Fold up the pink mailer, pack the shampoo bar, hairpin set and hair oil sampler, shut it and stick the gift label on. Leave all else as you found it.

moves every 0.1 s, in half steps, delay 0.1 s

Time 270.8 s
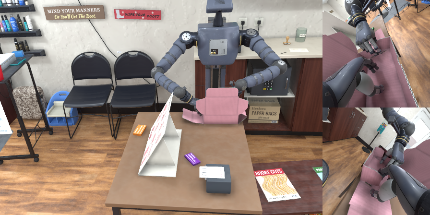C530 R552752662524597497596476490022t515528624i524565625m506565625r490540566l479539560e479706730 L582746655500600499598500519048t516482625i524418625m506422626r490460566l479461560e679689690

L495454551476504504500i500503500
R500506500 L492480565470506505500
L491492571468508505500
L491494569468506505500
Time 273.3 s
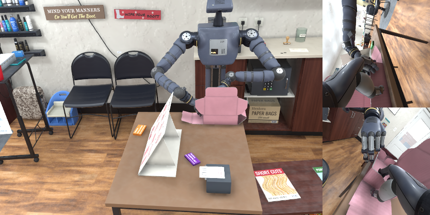C530 R552753662524597497596476490021t515529624i524565625m506565625r490540566l479539560e479706731 L573746677492578438599514505048t515484624i524421625m506422626r490460566l479461560e681707701

hold
Rt501497500
Rt501497501r499499501
Rt501502501i500496500m500497500
Ri500495500m500496500r500501500
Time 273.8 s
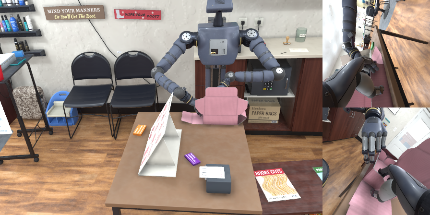C530 R552753662524597497596476490020t515529624i524565625m506565625r489540567l479539560e479706731 L573746677492578438599514505048t515484624i524421625m506421625r490460566l479461560e680707701

Rt500504500i500495500m500496500r501501500
Rt500505500i500495500m500496500
Rt500506500i500495500m500496500
Ri500495500m500496500 Lm500499500
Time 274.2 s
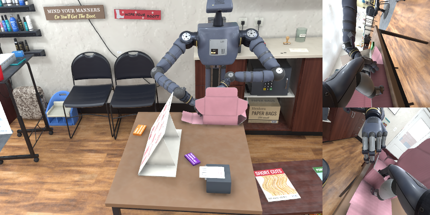C530 R552753662524597497597476490009t515534625i524558625m506559625r490540566l479539560e479706731 L572746677492578438599514505049t515484624i524421625m506420625r490460566l479461560e680707701

Rt500505500i500495500m500495500
Rt500505500i500495500m500495500
Ri500499500m500495500 Lm500500501
Rt500502499i499498499m500498500 Lm500500501
